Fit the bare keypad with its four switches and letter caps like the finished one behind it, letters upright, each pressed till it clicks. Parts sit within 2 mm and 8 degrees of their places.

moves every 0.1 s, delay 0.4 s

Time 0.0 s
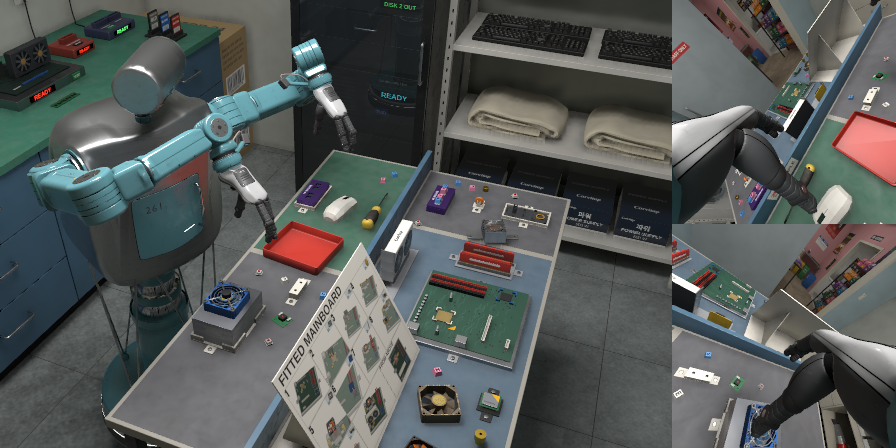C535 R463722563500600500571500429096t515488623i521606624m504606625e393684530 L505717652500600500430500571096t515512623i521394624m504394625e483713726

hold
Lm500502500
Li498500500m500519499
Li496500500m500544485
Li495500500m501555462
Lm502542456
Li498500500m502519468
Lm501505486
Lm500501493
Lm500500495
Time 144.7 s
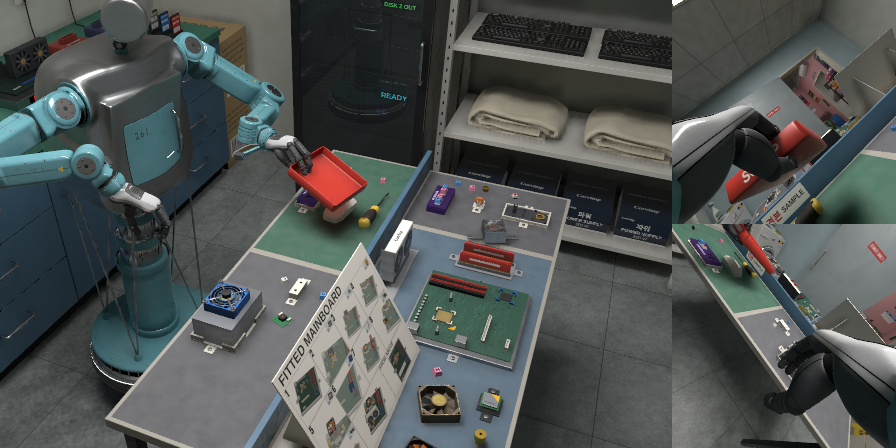C535 R393743582500600501599500490042t515518624i521575625m504575625e297697572 L482744653559565452450576541000t515464623i521448625m504449624e449742759

B484469489
B488477492
B493485495
B497494498
hold
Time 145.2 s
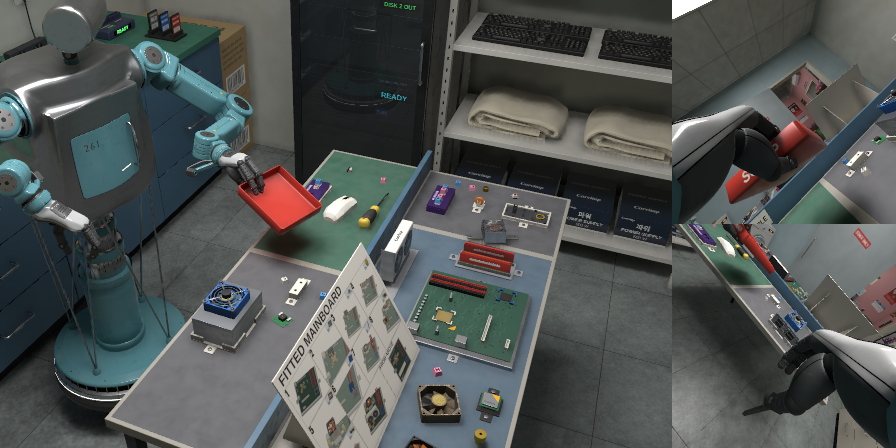C535 R359743563500600501599500483042t515518624i521575625m504575625e263697560 L453743628556564448453577544000t515464623i521448625m504449624e427742737

hold
hold
hold
hold
hold
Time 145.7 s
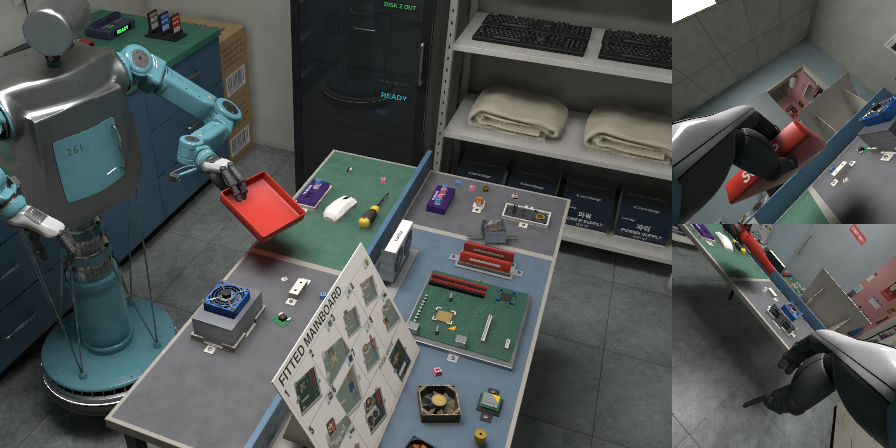C535 R350743559500600501598500481042t515518624i521575625m504575625e254697557 L445744623555564447454577545000t515464623i521448625m504449624e421742732

L500505502499498498500
L499512504498496496500
L497523507496494494500
L497531511493491491500
L496537513492489489500e474525500
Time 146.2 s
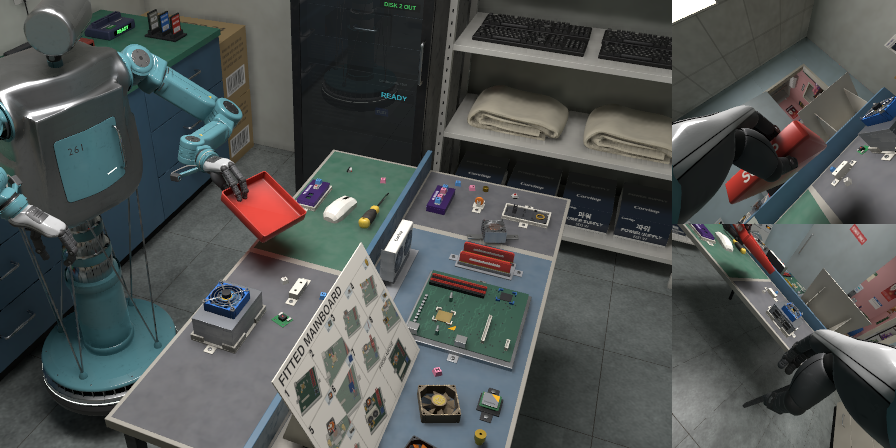C535 R350743559500600501598500481042t515518624i521575625m504575625e254697557 L446744623555564447454577545000t515464623i521448625m504449624e421742732

L495539512492488489500e475523496
L496540512492488489500e475521491
L496540512493489489500
L496539509495492491500
L497538505497495494500
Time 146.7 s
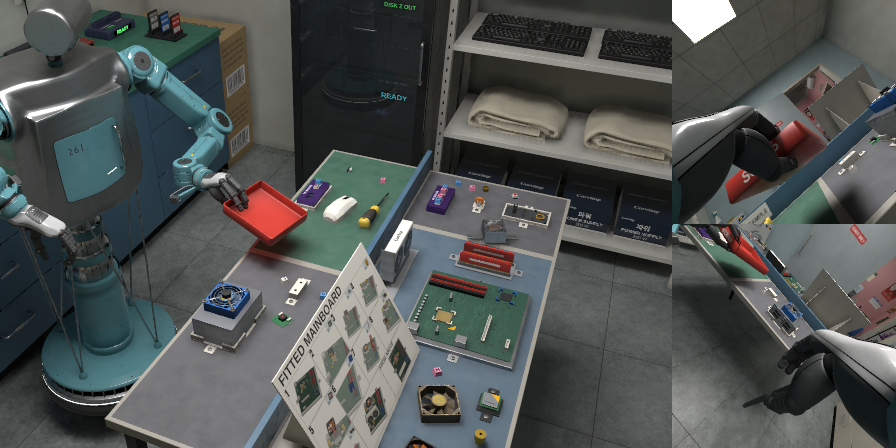C535 R350743559500600501598500481042t515518624i521575625m504575625e254697557 L445756627569552450459585532000t515464623i521448625m504449624e411752733

L499530502498497497500
L500523501
L500515500
L500509500
L500504500
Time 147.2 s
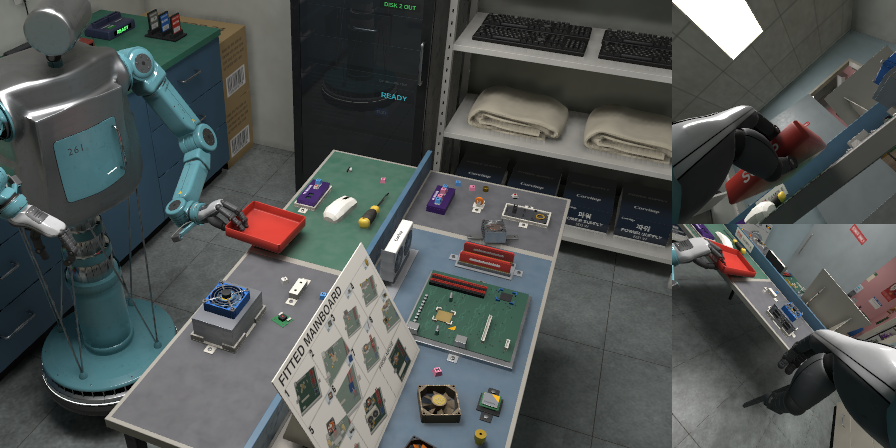C535 R350743559500600501598500481042t515518624i521575625m504575625e254697557 L444777633584534458470594515000t515464623i521448625m504449624e400761727

hold
hold
L501501500501500501500t500489496i500504498m501504498
L501502501t500501500i500501500m500501500
Li500499500m500499500
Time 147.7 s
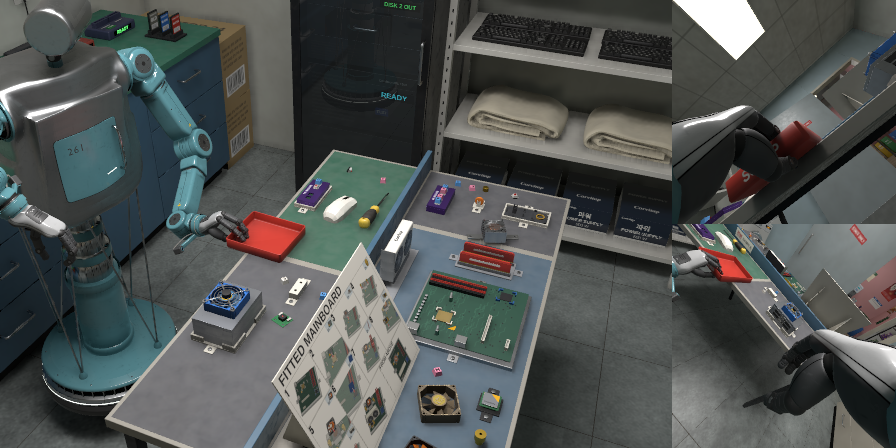C535 R350743559500600501598500481042t515518624i521575625m504575625e254697557 L444784633585533459470594514000t515464623i521448625m504448624e397763723

Lt500502500i500498500m500498500
Lt500501500i500498500m500498500
Lt500502500i500497500m500497500
Lt500508500i500488500m500487500
Lt500514500i500480499m500480499
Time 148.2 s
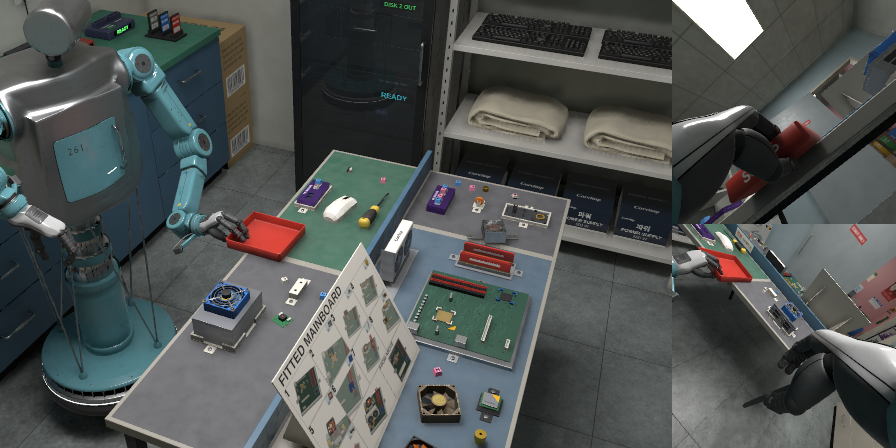C535 R350743559500600501598500481042t515518624i521575625m504575625e254697557 L444785633585534459470594515004t515466624i521447625m504447625e397763724

Lt500518501i500478500m500478500
Lt500517501i500483501m500484501
Lt500509501
Lt500503500i500497500
hold
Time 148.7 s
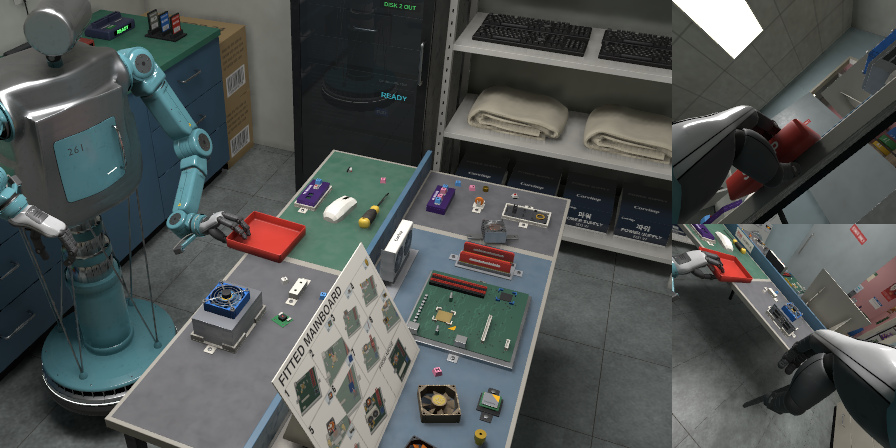C535 R350743559500600501598500481042t515518624i521575625m504575625e254697557 L444785633585534459469594515023t515473624i521436625m504435625e397763724

hold
L498500501
L495500502
L493499503
L491497504
L489494506
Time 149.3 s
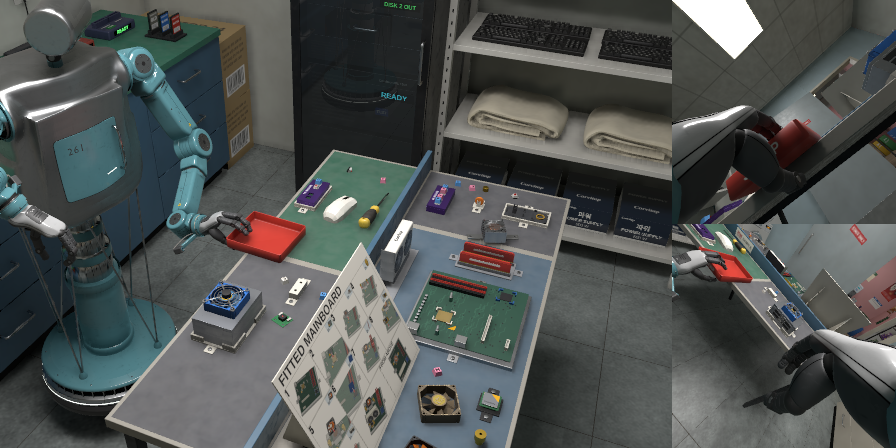C535 R350743559500600501598500481042t515518624i521575625m504575625e254697557 L444785633585534459469594515053t515487624i521419625m504419626e397763724

L487493506
L485492507
L484493508
L485494508e499499508
L487495506
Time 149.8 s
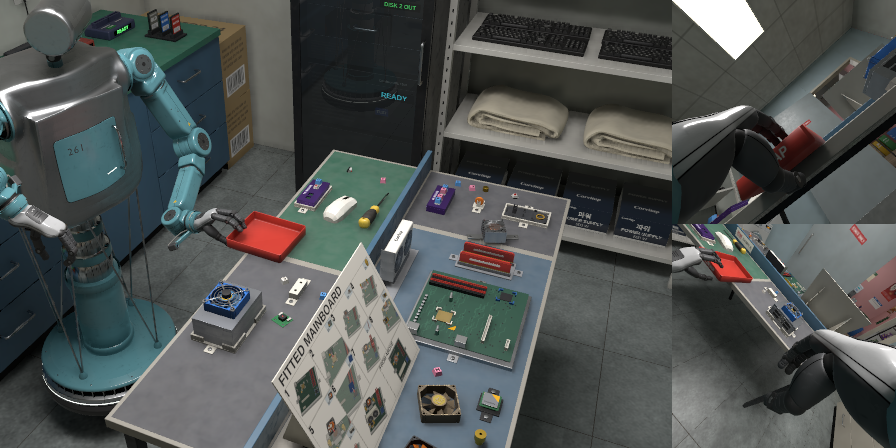C535 R350743559500600501598500481042t515518624i521575625m504575625e254697557 L439783635585534459469594515053t515487624i521419625m504419626e396763726

L490496505
L493498504
L496498502
hold
hold
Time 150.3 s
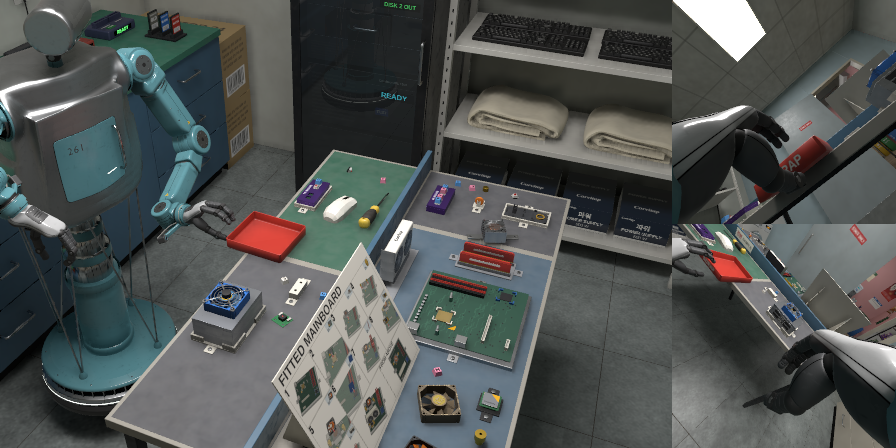C535 R350743559500600501598500481042t515518624i521575625m504575625e254697557 L431780639585534459469594515053t515487624i521419625m504419626e395763731

hold
L501500500501500502500t500494500i500505500m500505500
L502500501502500505500
L503499502505500510500i500505500m500506500
L504499503507500514500t500496500i500505500m500506500
L505499504508500517500t500496500i500505500m500506500
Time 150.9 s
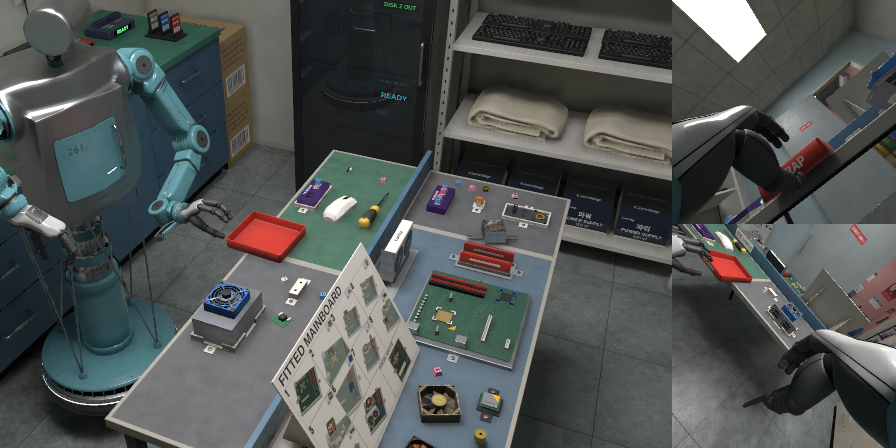C535 R350743559500600501598500481042t515518624i521575625m504575625e254697557 L430779640585534459469594515053t515487624i521419625m504419626e394763732

L505499504509500517500i500505500m500506500
L505499503509500517500t500496500i500504500m500506500
L506499503508500518500t500496500i500504500m500506500e511494502
L506499503508500518500t500496500i500504500m500506500e513493500
L506499503509500517500t500496500i500504500m500506500e512494498
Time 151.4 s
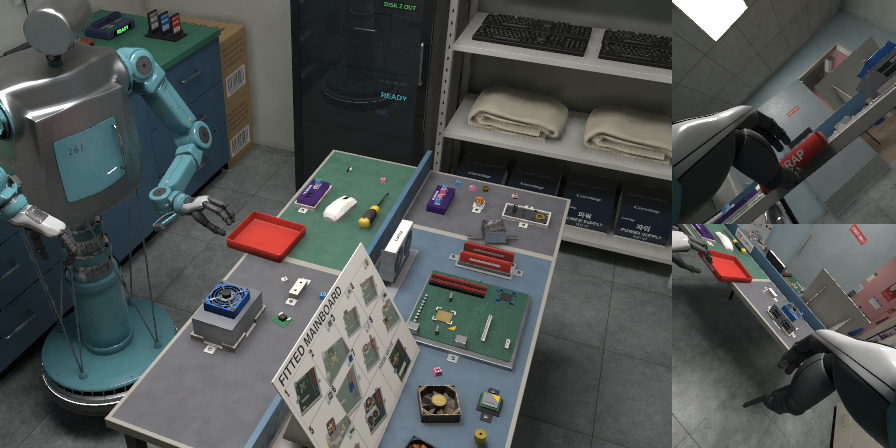C535 R350743559500600501598500481042t515518624i521575625m504575625e254697557 L431780641576554463451584523038t515480624i521427625m504428626e395762736

L506499503509499517500t500495500i500504500m500506500e511494496
L505500503508499517500t500495500i500504500m500506500e512494495
L503500502505500512500t500495500i500504500m500505499
L502500501503500506500t500495500i500505500
L505500499t500495500i500505500
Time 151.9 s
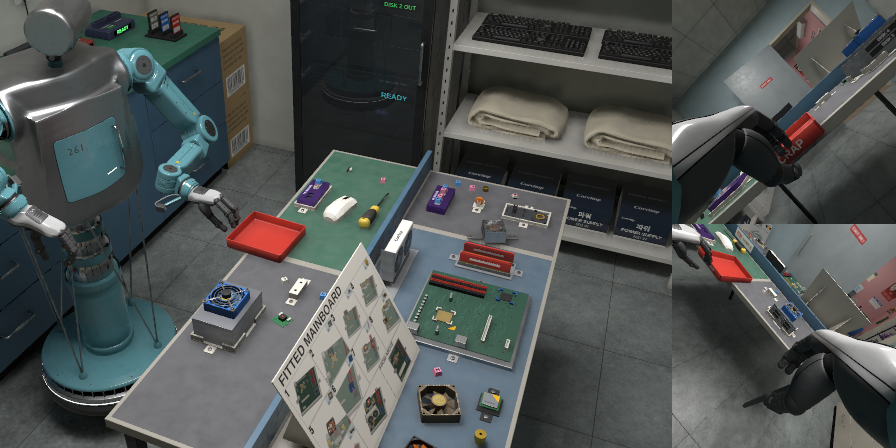C535 R350743559500600501598500481042t515518624i521575625m504575625e254697557 L434780643554580474428560535025t515475624i521433625m504437626e400759738

L509501496500500501500t500495500i500505500
L513501495500501500500t500499500i500501500
L515501494t500494498i500504499m500502500
L517500493500501500500t501487496i499508497m501504499
L519500492t502480492i499513495m501506497
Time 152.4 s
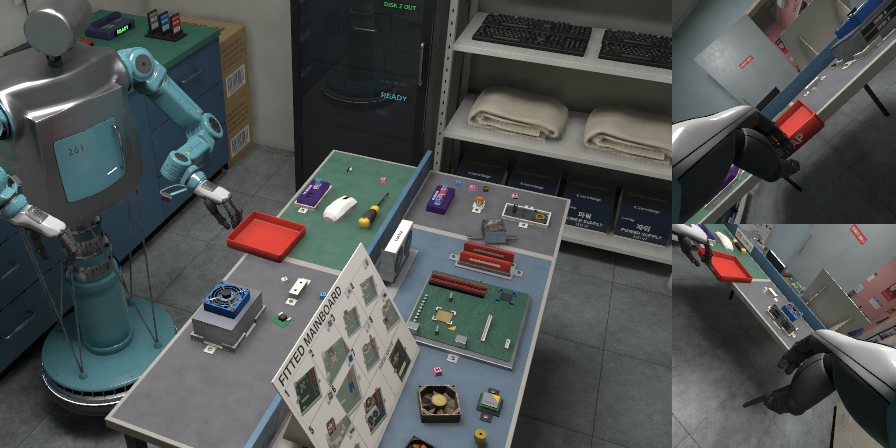C535 R350743559500600501598500481042t515518624i521575625m504575625e254697557 L435780645538590482418543539012t516468625i521439625m504443625e404757736

L522500492500501500500t502483493m501505497
L523500491500502500500t501490496i500507497m500502499
L523500491t500499499i500502499m500498501
L523500491500501500500t500507502i500497501m499496502e510492493
L522500492499501500500t499508503i500496502m499495503
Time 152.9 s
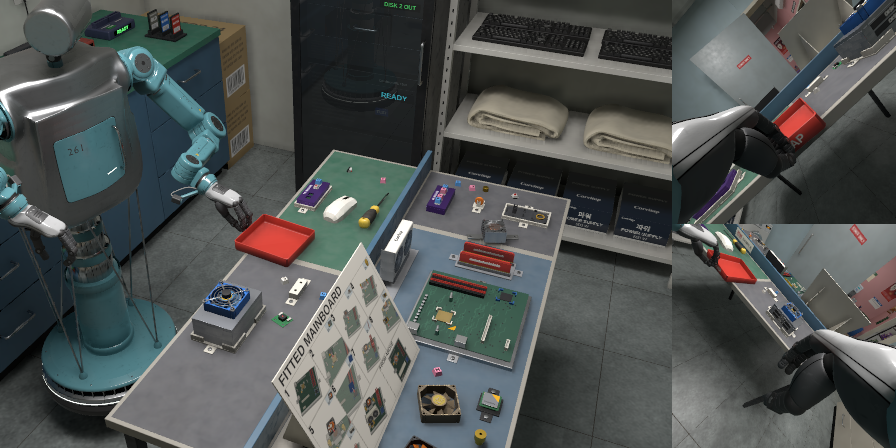C535 R350743559500600501598500481042t515518624i521575625m504575625e254697557 L443781641538591481419542540000t516457622i521447624m505448623e407755734

L520500493500501500500
L516500494500501500500m500498501
L514499494
L510500496500501500500t501499500i500501500
L507500497
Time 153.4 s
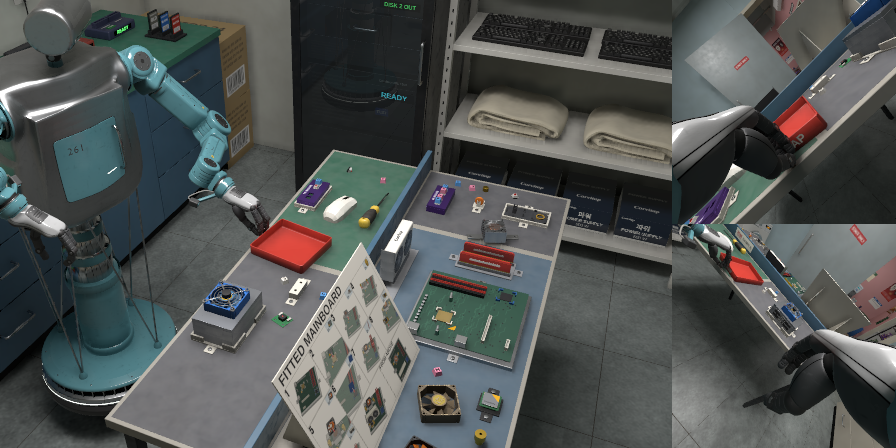C535 R350743559500600501598500481042t515518624i521575625m504575625e254697557 L456781636537591480420542542000t515460623i521445625m504446624e412752730

L504500498m500499500
L501499499
L496495502500500501500
L491489506501500503500
L486479515504502506500
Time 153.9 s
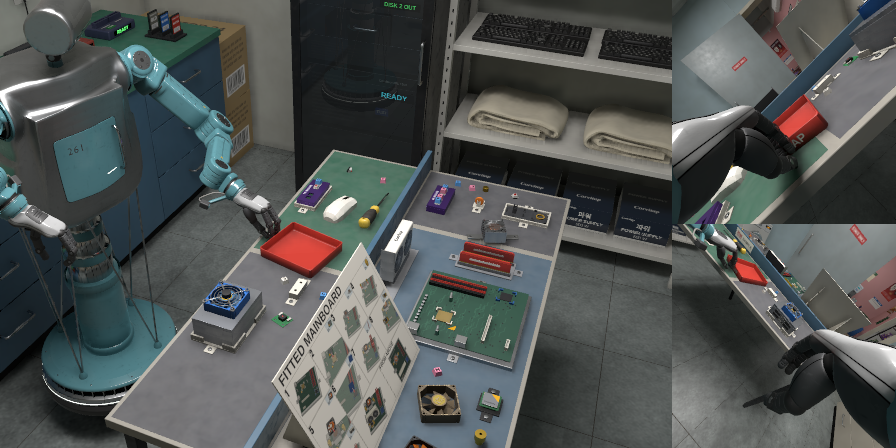C535 R350743559500600501598500481042t515518624i521575625m504575625e254697557 L462781634537591480421542544004t515463624i521443626m504444625e414750728

L483470524506505508500e515481521
L484466532508507511500
L486466538509509512500
L487466540509510513500
L488467539509509513500
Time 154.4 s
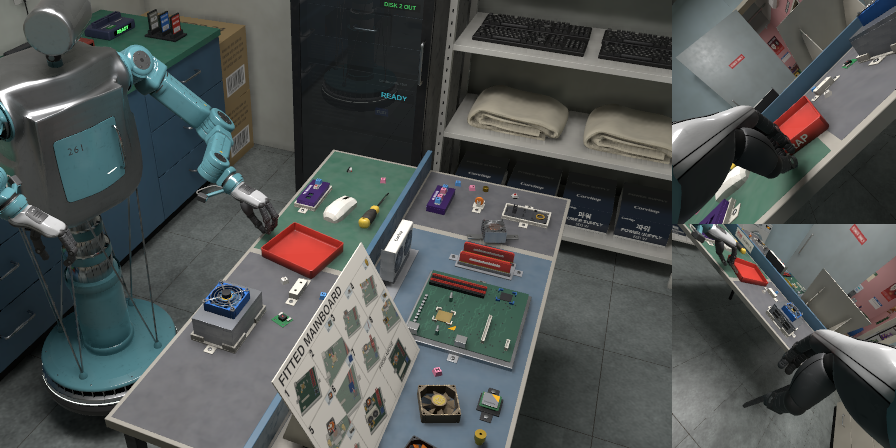C535 R350743559500600501598500481042t515518624i521575625m504575625e254697557 L459776637533593482419538545004t515463624i521444626m504443625e415748730

L490471534508508511500
L492477527507507509500
L494484518505505506500
L496490511503503504500
L499495506
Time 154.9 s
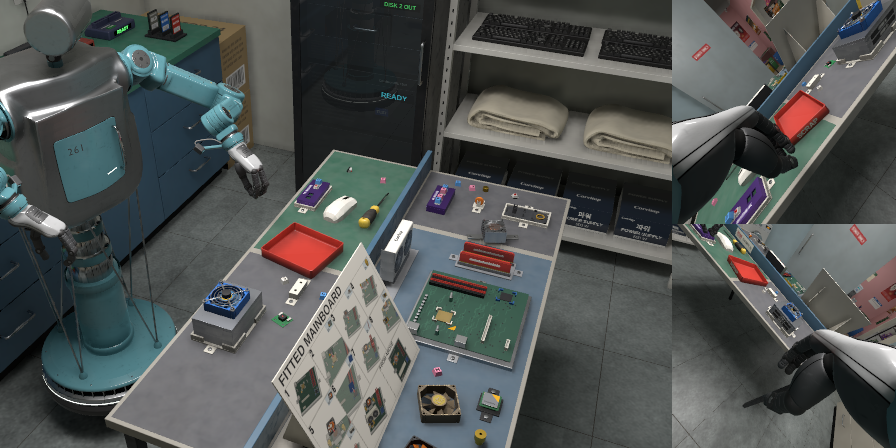C535 R350743559500600501598500481042t515518624i521575625m504575625e254697557 L451760654513599491422516560004t515463624i521444626m504443625e423733746

L500498503501500501500
hold
hold
hold
Lt500502500i500498500m500501500
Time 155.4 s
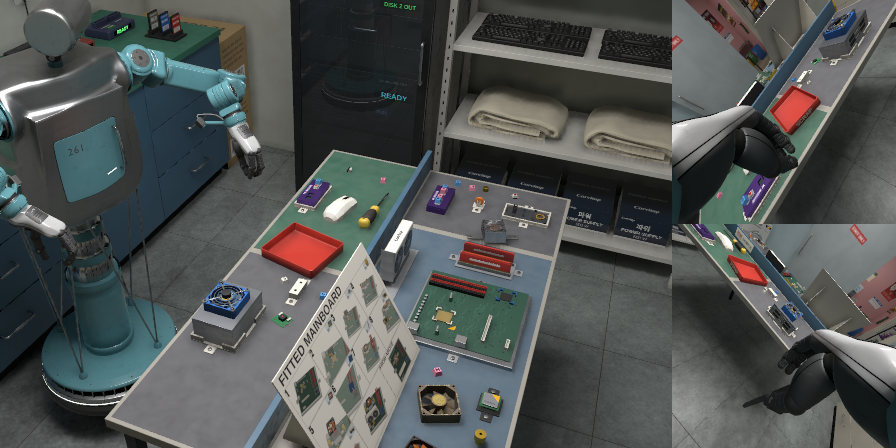C535 R350743559500600501598500481042t515518624i521575625m504575625e254697557 L447751665501600500427501568004t515463624i521444626m504443625e424725752

Lt499512503i499485503m500507494
Lt499528503i498468503m501516475
Lt500540500i496462500m502514459
Lt501536497i495466495m502505459
Lt501525496i496480495m501499476
hold
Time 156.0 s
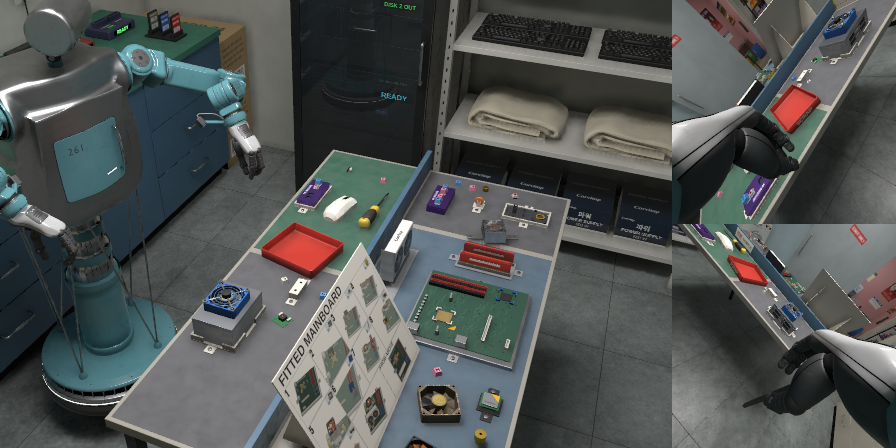C535 R350743559500600501598500481042t515518624i521575625m504575625e254697557 L447751666500600500427500568013t515469626i521435628m504448622e424725752

Lm500498496
hold
hold
Rm500500501
Rt500497501i500505501m500496499
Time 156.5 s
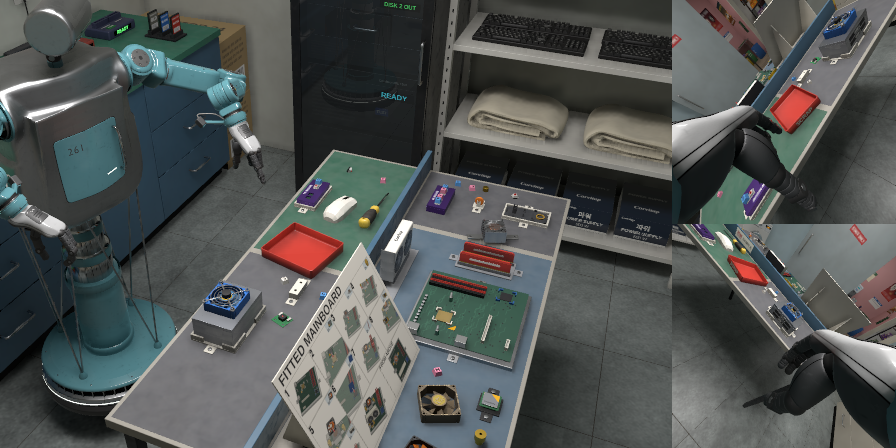C535 R350743559500600501598500481042t515518624i521575625m504575625e254697557 L447751666500600500427500568070t516511623i516395624m506458577e424725752

Rt500488502i498515502m500481487
Rt500478501i496524500m501473471
Rt500475498i495524497m502474456
Rt500481497i496516497m502486467
hold
Rm500499494
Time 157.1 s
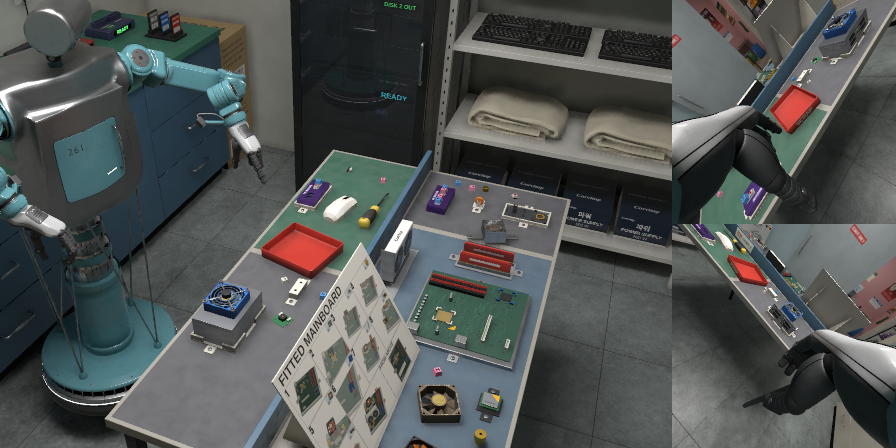C535 R350743559500600501598500481046t515514625i520581627m504569622e254697557 L447751666500600500427500568072t515512623i516395624m506456574e424725752

Rm500500495
Rm500501496
hold
hold
hold
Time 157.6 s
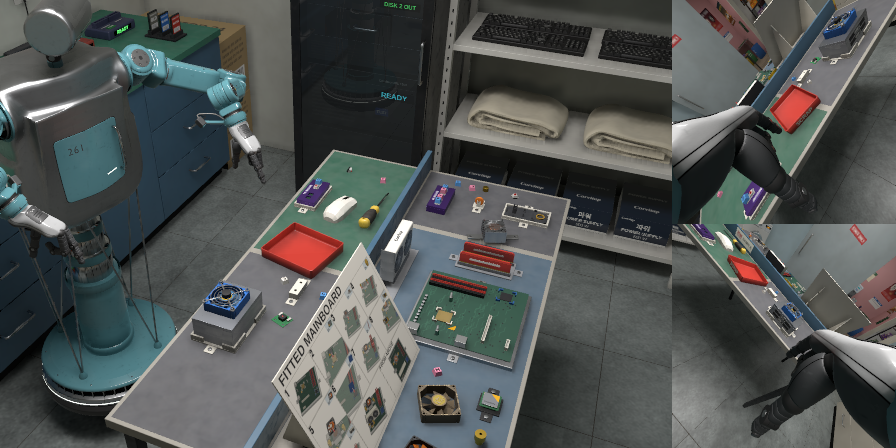C535 R350743559500600501598500481071t515488623i515606624m506543578e254697557 L447751666500600500427500568072t515512623i516395624m506456574e424725752

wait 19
L498501501498500502500t500491502i500508502
L495504502496501504500t500485502i500514502
L491508504493502508500t500485499i500515498
L487510505490503511500t500489495i500511494
L485512506489503512500t500491489i500510487
L484513506488503513500t500489484i500511485
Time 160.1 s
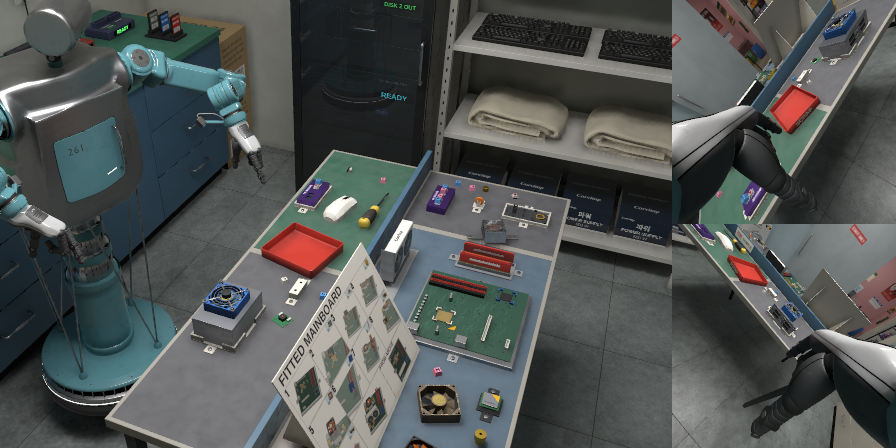C535 R350743559500600501598500481072t515488623i515606624m506544574e254697557 L447751666499600499427500568069t515511623i516396624m506456574e424725753

L484513506488503513500t501490487i501511489
L485513507488503513500t501488492i501510494
L484513507488503513500t501489497i501509498
L484513506488503513500t500495499
L484513505488503513500
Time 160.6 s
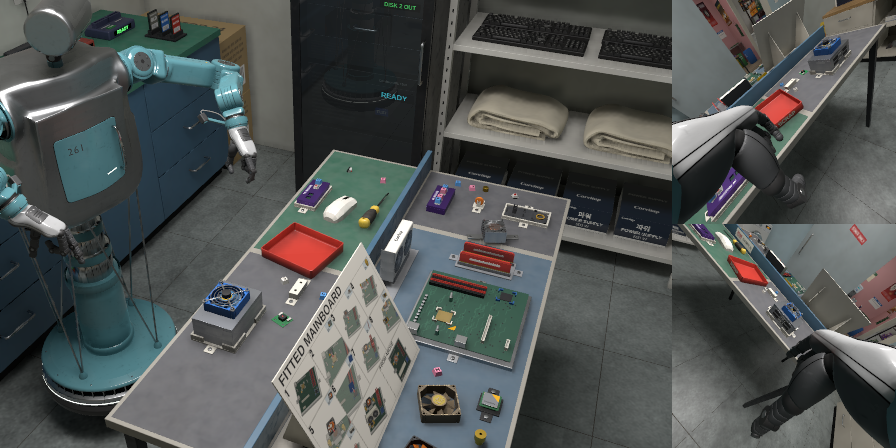C535 R350743559500600501598500481072t515488623i515606624m506544574e254697557 L439756668480596482430499571036t516489615i516420613m506456574e418721765

L485513505488503513500
L487512505490502511500t500500499
L490509504492502509500t500499500
L493506503494501506500e497501502
L496504502496501504500t500501500e499501500
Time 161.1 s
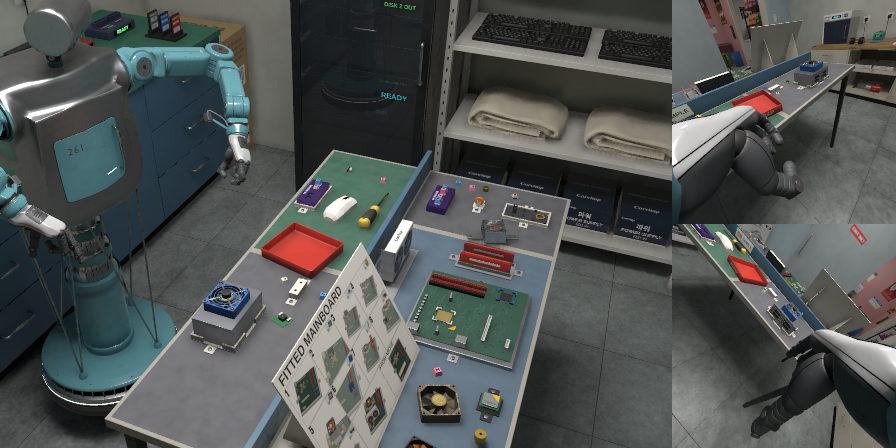C535 R350743559500600501598500481072t515488623i515606624m506544574e254697557 L430763670457583464434499575018t517477607i517432607m506456574e412713775

L497502501t500497499i500504499m500500499
Lt501498500i500501500m500500501
L499500500500500501500t500496499i500503499m500501500
L500500500t501499501i500499501m500500501
hold
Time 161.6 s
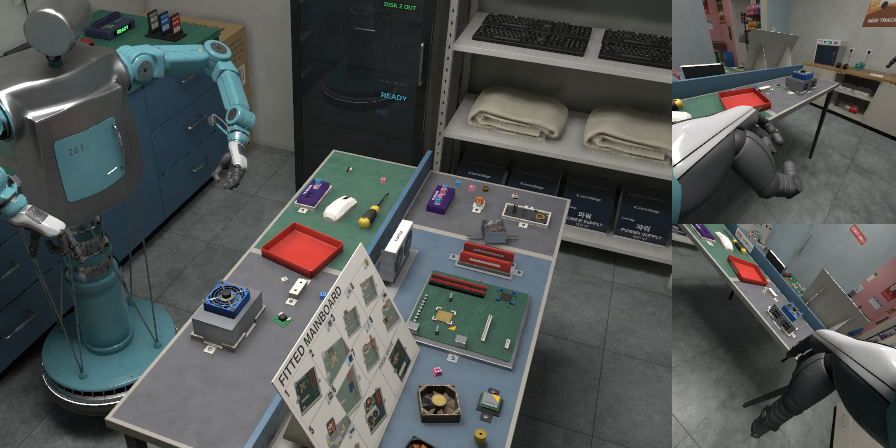C535 R350743559500600501598500481072t515488623i515606624m506544574e254697557 L425767672445570455436500577018t517476606i517432607m506456574e410713777

hold
Li500499500
hold
B500502499
B499505497
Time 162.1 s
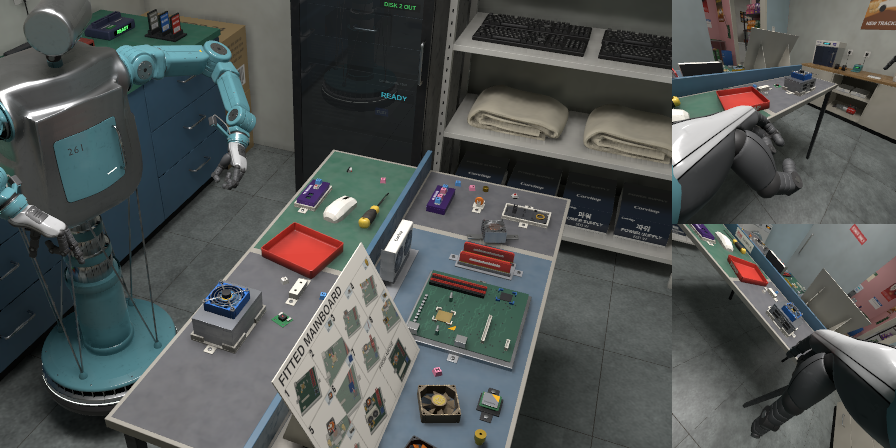C535 R350743559500600501598500481072t515488623i515606624m506544574e254697557 L424767672444569454437500577014t518474607i517433608m506456574e410713777

B497509494
B495513491
B493517487
B492522484
B491526482
B489530479
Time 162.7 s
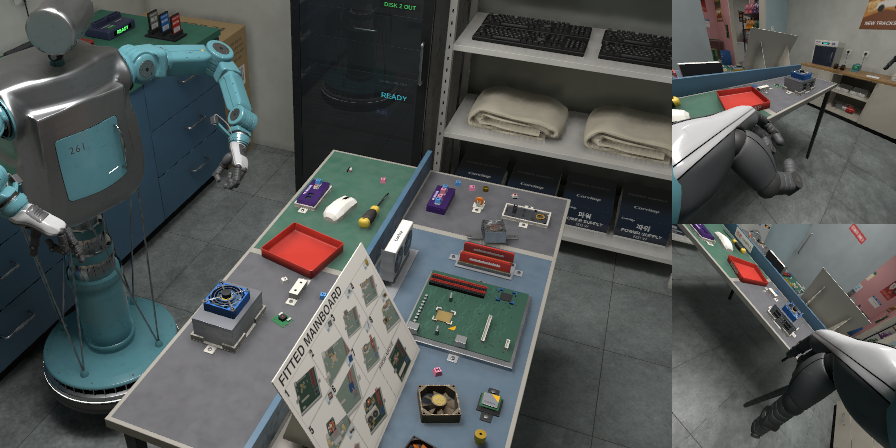C535 R350743561500600501598500480072t515488623i515606624m506544574e254697560 L425767673443569455438500578015t518474607i517432608m506456574e411713778

B488534476
B487538473
B486541471
B484545469
B483548466
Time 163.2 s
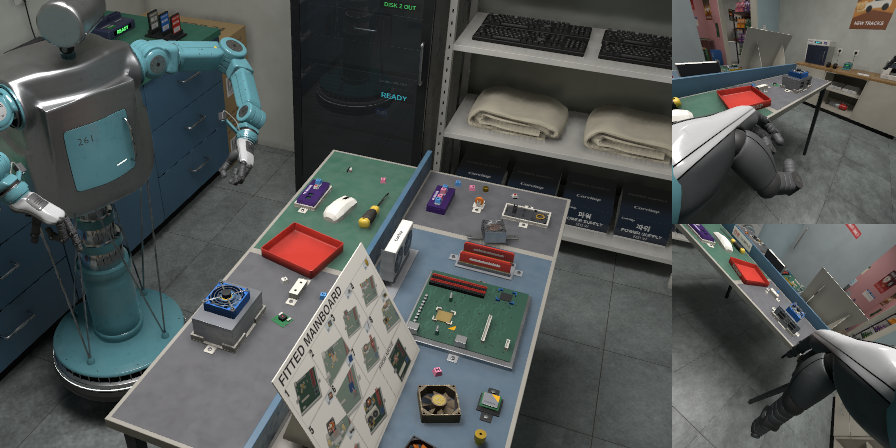C535 R346743572500600501597500474072t515488623i515606624m506544574e250697577 L428767679441569459443500582015t518474607i517432608m506456574e421713784

B483551464
B482554462
B481557460
B480560458
B479562456
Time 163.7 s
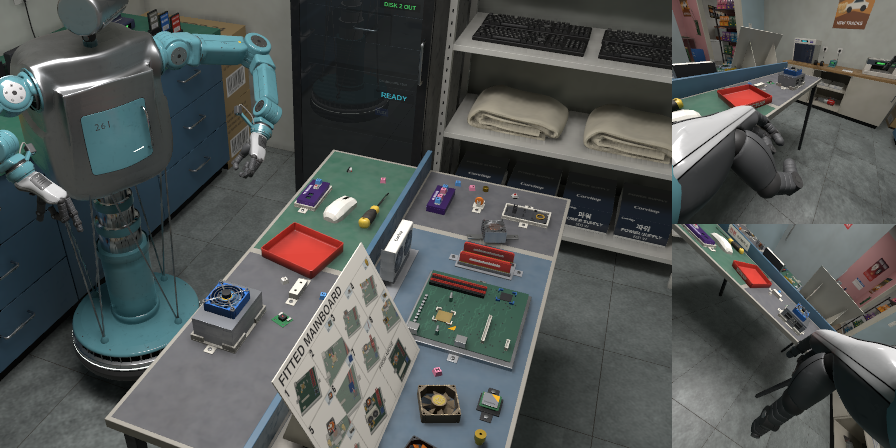C535 R341743592500600501593500463072t515488623i515606624m506544574e246697609 L435767689436569466452500588015t518474607i517432608m506456574e440713795

B479564455
B479565454
B478567453
B477568452
B477569452
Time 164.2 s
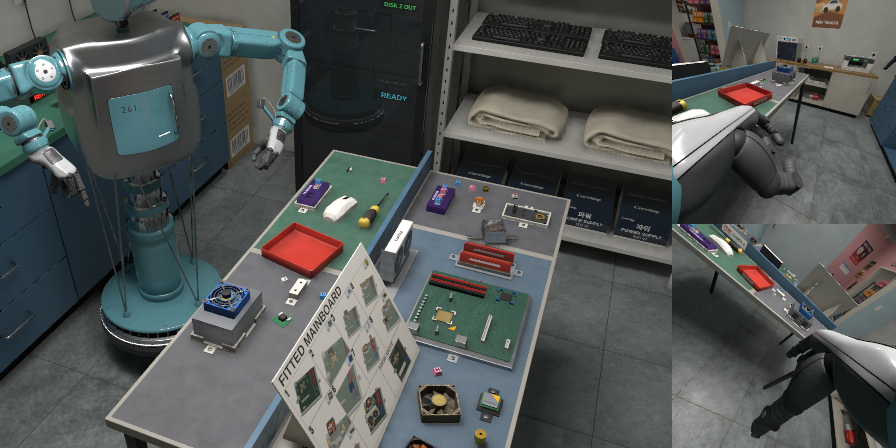C535 R338743624501600500585500448072t515488623i515606624m506544574e247697652 L447767703431569478469500595015t518474607i517432608m506456574e468713805

B477570451
B477570451
B478570451
B478570451
B477570451
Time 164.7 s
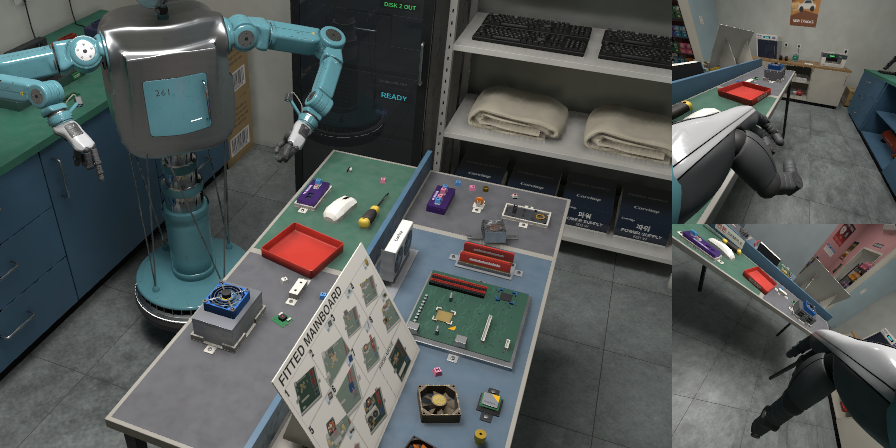C535 R341743658501600500574500433072t515488623i515606624m506544574e256697701 L463767716428569490486500599015t518474607i517432608m506456574e502713812

B477569451
B478568452
B478566454
B479565455
B479563456
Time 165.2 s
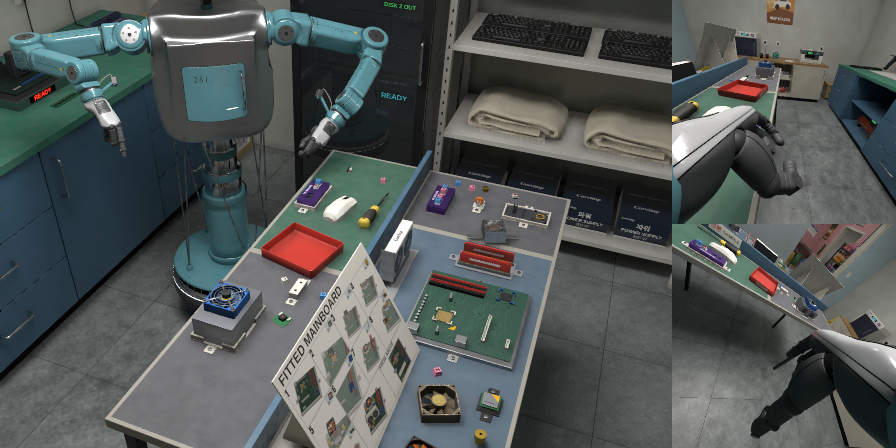C535 R351743691501600500560500420072t515488623i515606624m506544574e276697750 L481767725428569504505500600015t518474607i517432608m506456574e537713812

B480561457
B480558458
B481556460
B482553463
B483550465
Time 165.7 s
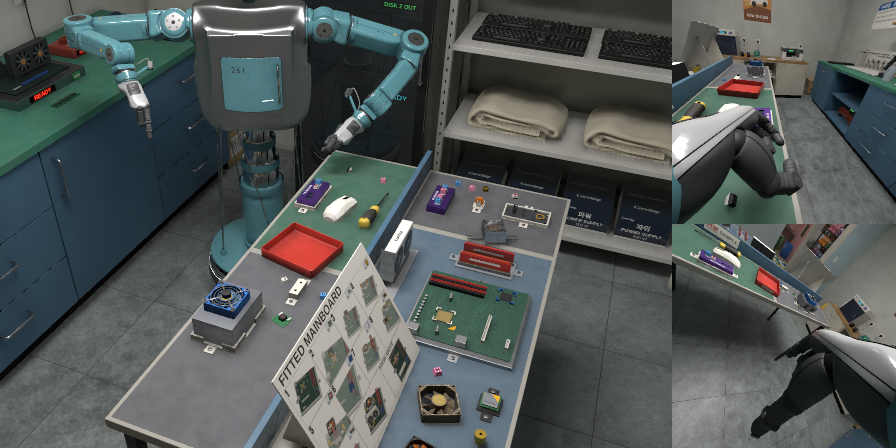C535 R365743720501600500545500411072t515488623i515606624m506544574e302697792 L499767730430569517523500597015t518474607i517432608m506456574e571713806

B484547467
B485544469
B486540472
B487536474
B489533477
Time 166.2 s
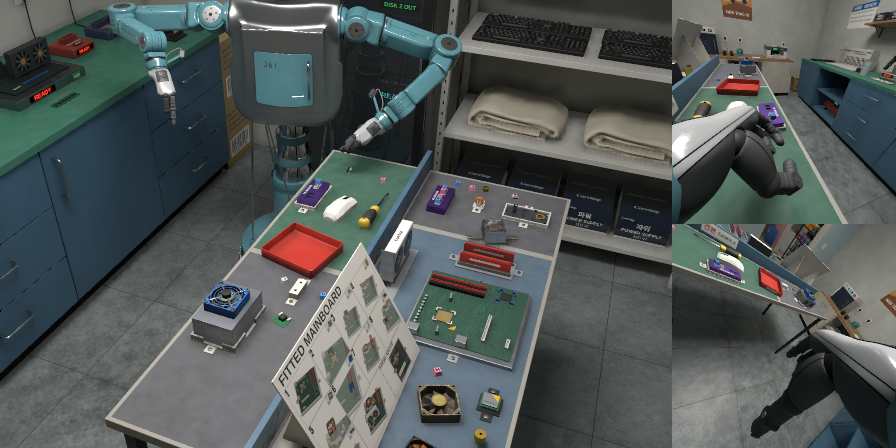C535 R379743740501600500533500405072t515488623i515606624m506544574e329697823 L514767732433569526536500593015t518474607i517432608m506456574e597713797

B490529480
B491524483
B492520485
B494516488
B496512492
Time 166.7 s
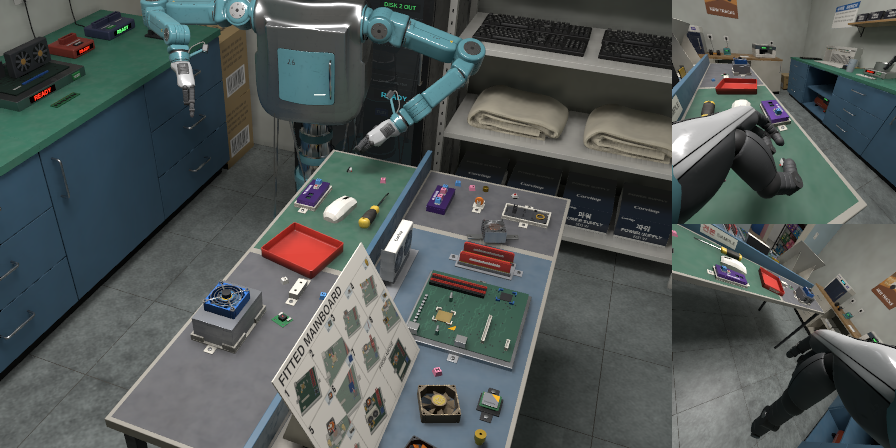C535 R393743755501600500522500402072t515488623i515606624m506544574e352697842 L526767732436569533546500589015t518474607i517432608m506456574e615713787

B498507495
hold
hold
hold
hold
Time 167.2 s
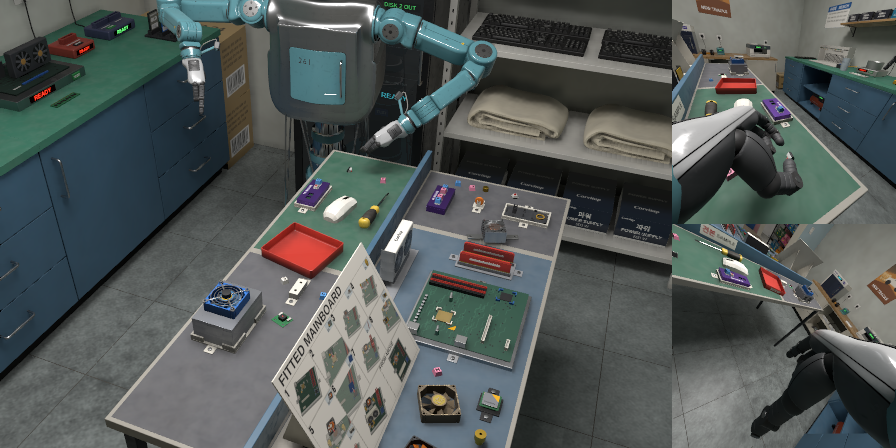C535 R399743761501600500517500402072t515488623i515606624m506544574e363697850 L531767732437569536550500587015t518474607i517432608m506456574e623713782

hold
hold
hold
hold
hold
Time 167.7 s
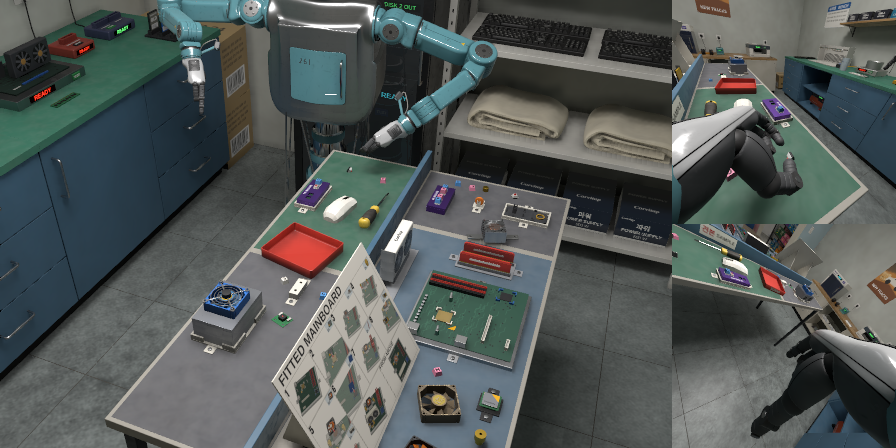C535 R399743761501600500517500401072t515488623i515606624m506544574e364697851 L531767732438569537550500586015t518474607i517432608m506456574e623713782

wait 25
L498502499
L495504498
L490506496500500501500
L486509494501501501500
L483511492501501501500
L483511493
L485510494500500501500
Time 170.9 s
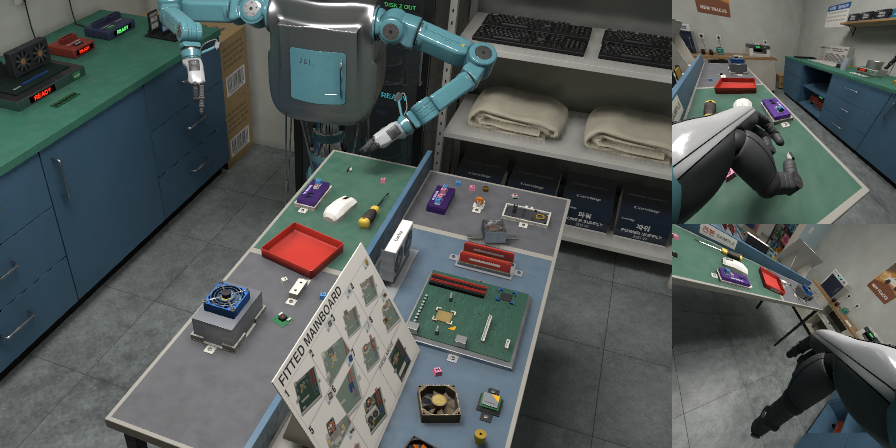C535 R399743761501600500517500401072t515488623i515606624m506544574e364697851 L530767731438569537550500586015t518474607i517432608m506456574e623715782

L488508495
L492506497
L495503498
L498501499500500500500
hold
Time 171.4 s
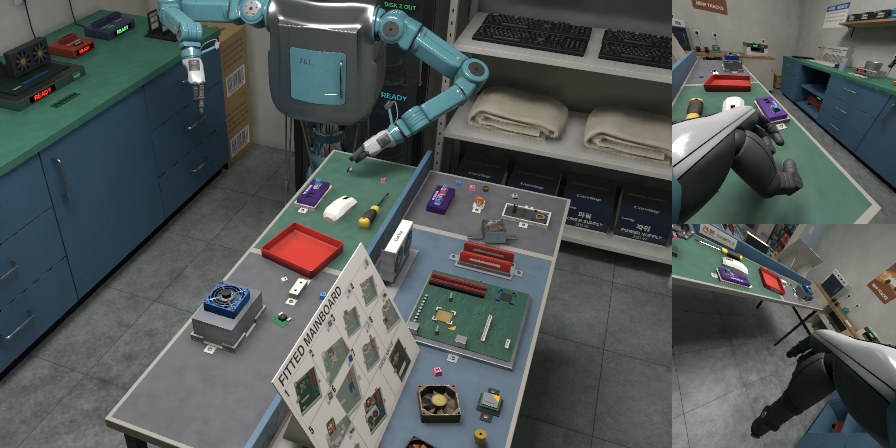C535 R399743761501600500517500401072t515488623i515606624m506544574e364697851 L521773728437567538551500586015t518474607i517432608m506456574e617728779

hold
hold
hold
hold
hold
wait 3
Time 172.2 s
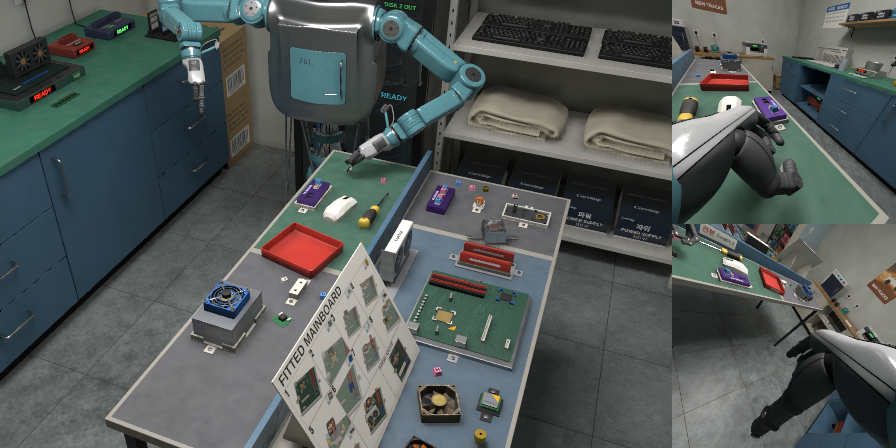C535 R399743761501600500517500401072t515488623i515606624m506544574e364697851 L519774727437567538551500586015t518474607i517432608m506456574e614731778

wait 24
L502502500
L504505501
L507508502500501501500
L510511504
L510510504
L508509503
L505507502
L503504501
L502502500
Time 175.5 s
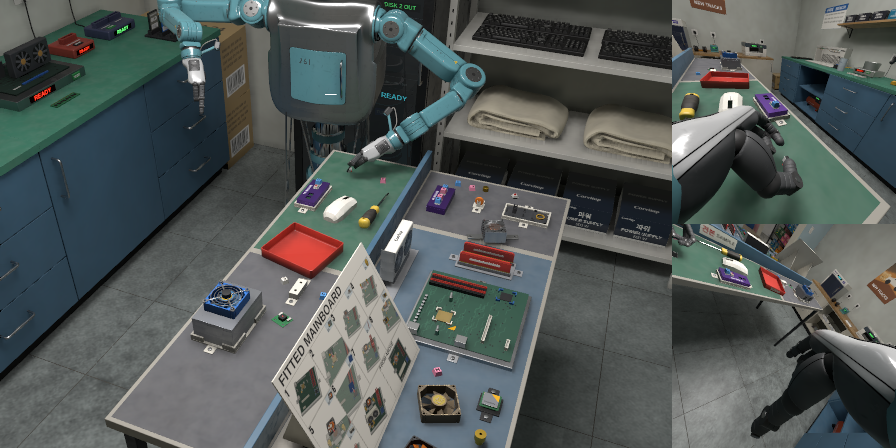C535 R399743761501600500517500401072t515488623i515606624m506544574e364697851 L522777728436567539552500585015t518474607i517432608m506456574e615731780

hold
L500500500
hold
hold
hold
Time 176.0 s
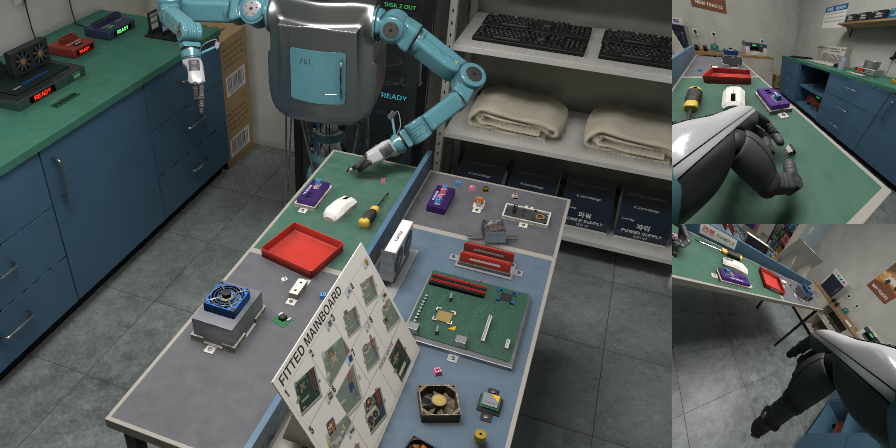C535 R399743761501600500517500401072t515488623i515606624m506544574e364697851 L524780729436567539552501585015t518474607i517432608m506456574e616732781

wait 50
L495500499501496502500
L490501497502492503500
L489502496503491504500
L491503496502491504500
L493505497501494502500
L494506498
L495507498
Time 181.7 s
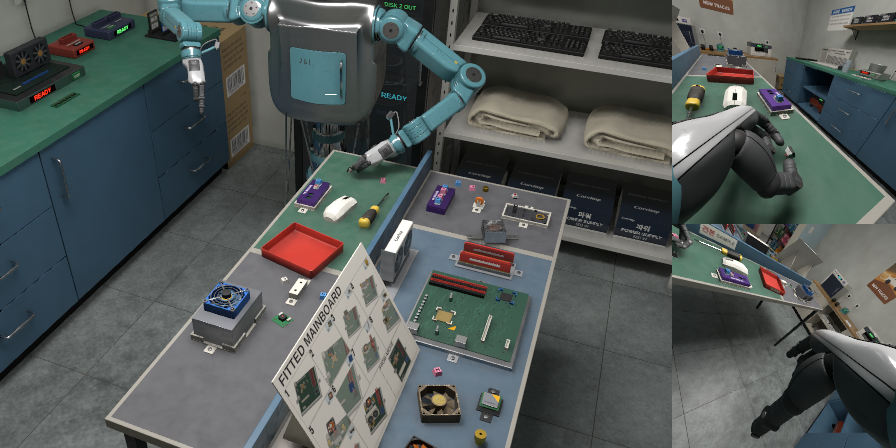C535 R399743761501600500517500401072t515488623i515606624m506544574e364697851 L523780728434565537549500587015t518474607i517432608m506456574e615732782

L497507500
L499506501
L499505501
L499504500
L500502500
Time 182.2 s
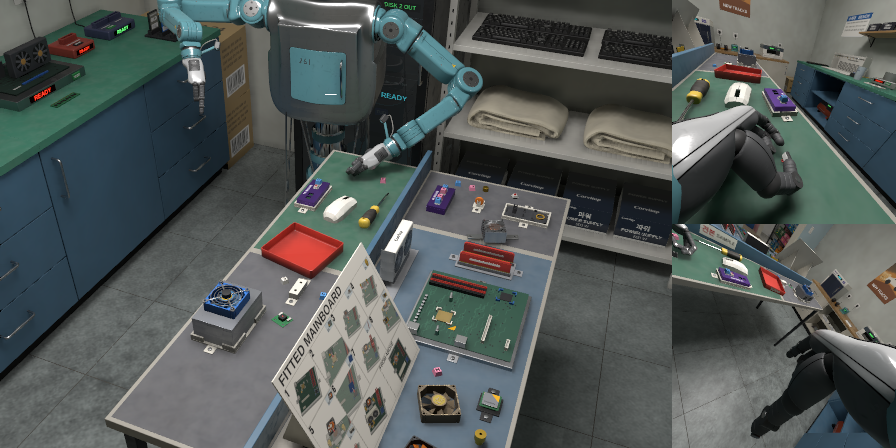C535 R399743761501600500517500401072t515488623i515606624m506544574e364697851 L518783726428562531540500592015t518474607i517432608m506456574e613736782

hold
hold
hold
hold
hold
